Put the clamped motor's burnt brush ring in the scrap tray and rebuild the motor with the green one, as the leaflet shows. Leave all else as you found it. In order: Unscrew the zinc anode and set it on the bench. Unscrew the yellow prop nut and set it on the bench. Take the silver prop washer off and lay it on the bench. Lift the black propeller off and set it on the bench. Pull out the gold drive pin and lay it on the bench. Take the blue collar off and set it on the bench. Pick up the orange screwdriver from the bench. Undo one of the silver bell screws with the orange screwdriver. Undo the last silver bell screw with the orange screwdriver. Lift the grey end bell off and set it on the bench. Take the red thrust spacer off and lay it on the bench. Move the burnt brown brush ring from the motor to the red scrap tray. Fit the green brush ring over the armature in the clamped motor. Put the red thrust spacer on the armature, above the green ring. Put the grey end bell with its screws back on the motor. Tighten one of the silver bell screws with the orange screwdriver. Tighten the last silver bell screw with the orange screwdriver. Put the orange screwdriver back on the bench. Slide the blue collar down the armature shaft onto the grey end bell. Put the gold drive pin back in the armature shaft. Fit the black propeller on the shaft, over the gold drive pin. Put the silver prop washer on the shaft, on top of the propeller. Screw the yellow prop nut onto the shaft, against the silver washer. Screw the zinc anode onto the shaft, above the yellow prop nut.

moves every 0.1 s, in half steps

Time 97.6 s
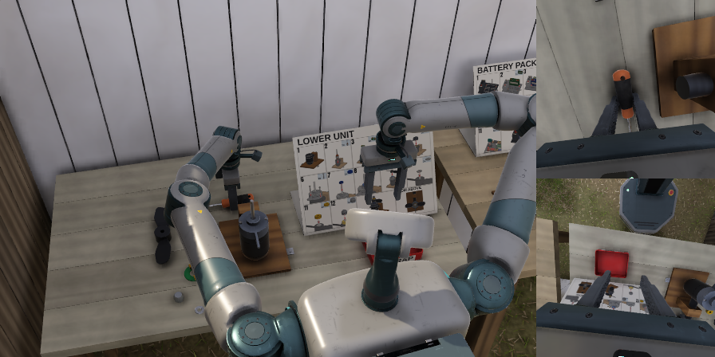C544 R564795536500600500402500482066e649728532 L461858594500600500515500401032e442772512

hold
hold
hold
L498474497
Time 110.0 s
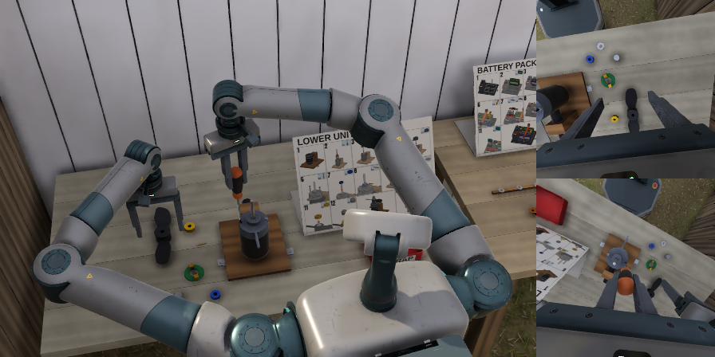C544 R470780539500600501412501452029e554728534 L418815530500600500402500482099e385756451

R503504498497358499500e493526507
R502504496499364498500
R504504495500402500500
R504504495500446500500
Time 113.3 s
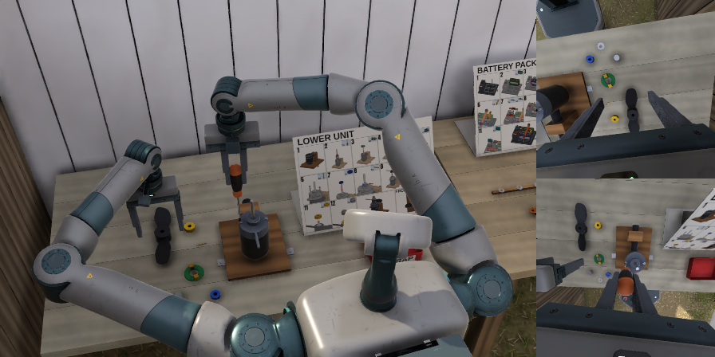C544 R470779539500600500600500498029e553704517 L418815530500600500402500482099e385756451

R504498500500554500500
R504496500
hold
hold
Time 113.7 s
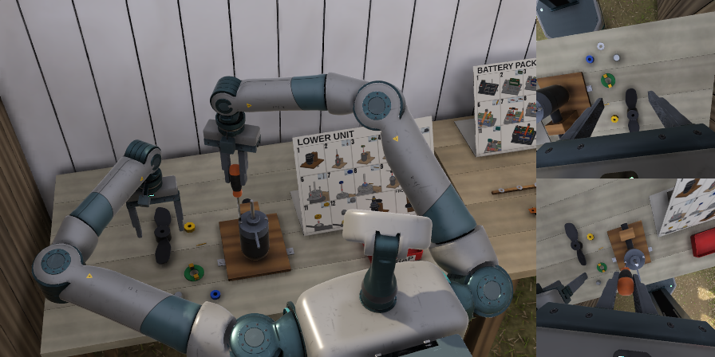C544 R470779539500600500597500474029e553703515 L418815530500600500402500482099e385756451

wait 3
R502498496
hold
hold
R503506498500508500500
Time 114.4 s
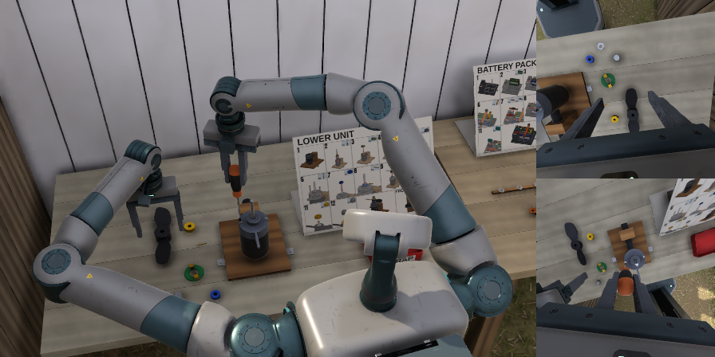C544 R470779539500600500597500475029e552703515 L418815530500600500402500482099e385756451

R503512498500514500500
R503512498500514500500
R503506498
hold
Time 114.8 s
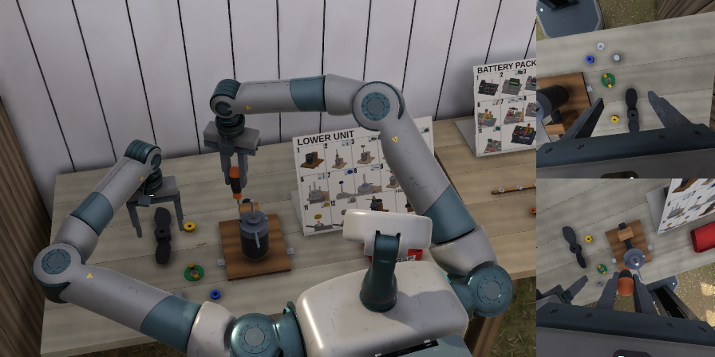C544 R470780539500600500595500469029e552703515 L418815530500600500402500482099e385756451

hold
hold
R502502496500454500500
R502502496500408500500
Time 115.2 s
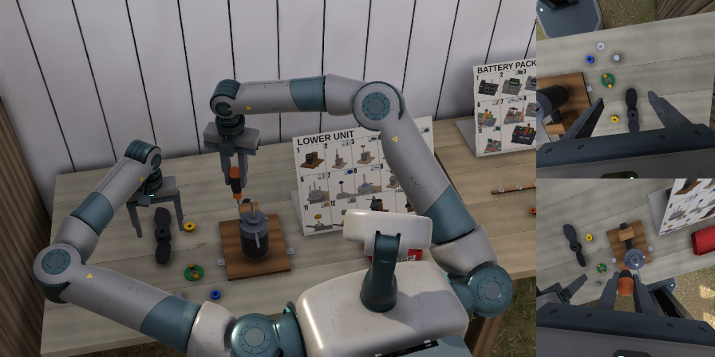C544 R470780539500600500596500472029e552703515 L418815530500600500402500482099e385756451

R502502496500370500500
R503502498498358501500
R506502501497354502500e509542540
R506502501497354502500
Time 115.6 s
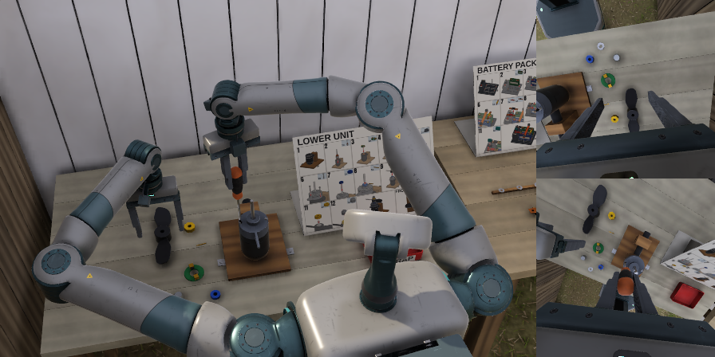C544 R470780539501600501583499556029e554708521 L418815530500600500402500482099e385756451

R503502498498354501500
R503502498498354501500
R504502500498354501500
R504502500498354501500
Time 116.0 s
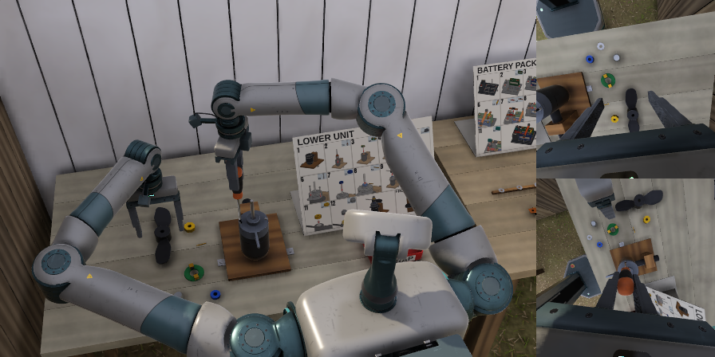C544 R470780539500600501514499599029e555714526 L417815529500600500402500482099e385756451

R503502498498354501500
R503502498498354501500e493540523
R500502500497354499500
R500502500497354499500
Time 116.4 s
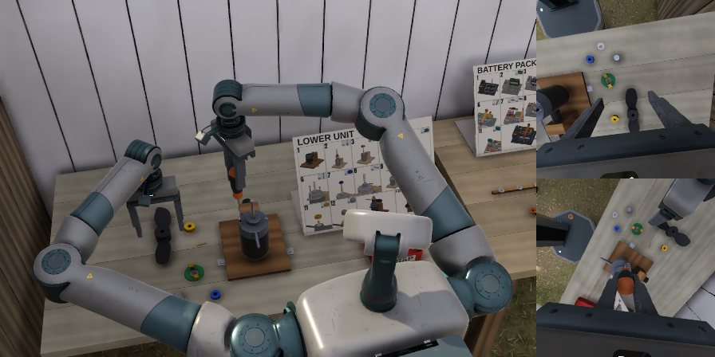C544 R470780539500600501436500577029e555720530 L418815530500600500402500482099e385756451

R503502498498354501500
R503502498498354501500
R503502498498354501500e494532513
R503502498498354501500
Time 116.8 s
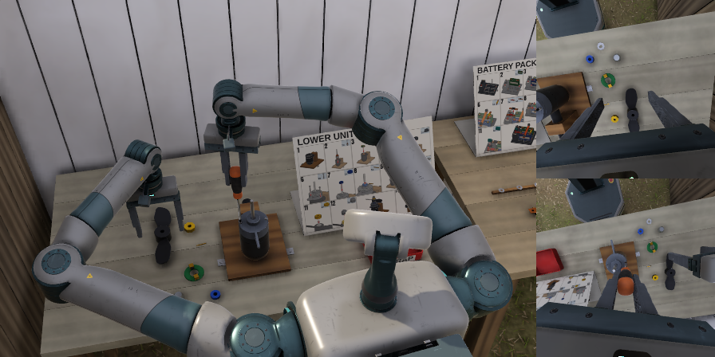C544 R470780539500600501401500515029e555725532 L418815530500600500402500482099e385756451

R503502498498354501500
R502502496500354500500
R500502496499354498500
R500500496499364498500
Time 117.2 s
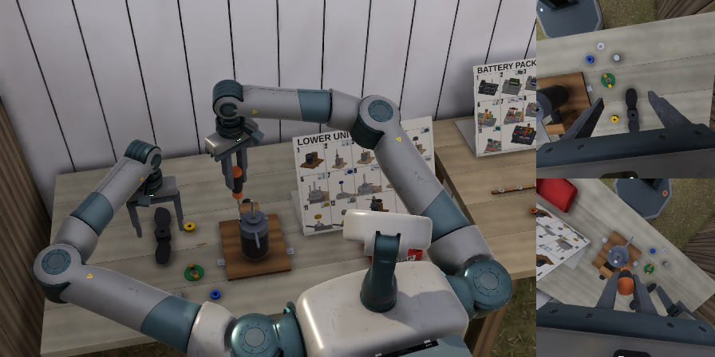C544 R470780539500600501430501429029e554729534 L418815530500600500402500482099e385756451

R503494498498416501500
R502488496498482501500
R502486499498554501500
R502488499498604501500e498480489
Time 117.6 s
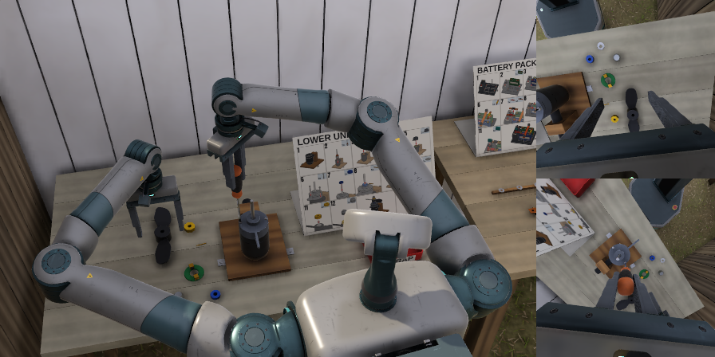C544 R470779539500600500435500424029e553730534 L418815530500600500402500482099e385756451

R502494499500632500500e502478489
R505496497501642502500
R503498498500644500500
R504498500500644500500
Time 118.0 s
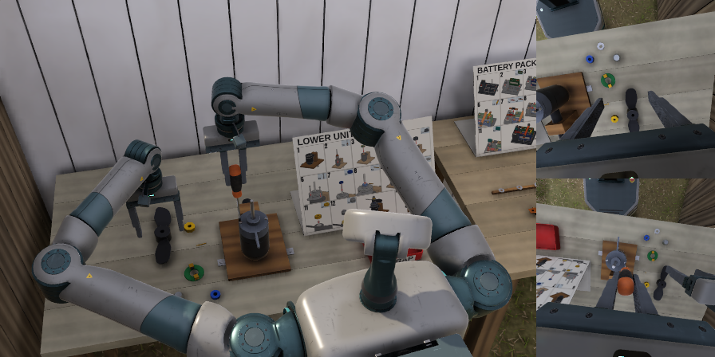C544 R470779539500600500401500484029e554726532 L417815530500600500402500482099e385756451

R504498500498644501500
R505498497501644502500e503472486
R505496497501644502500
R507496496501644502500
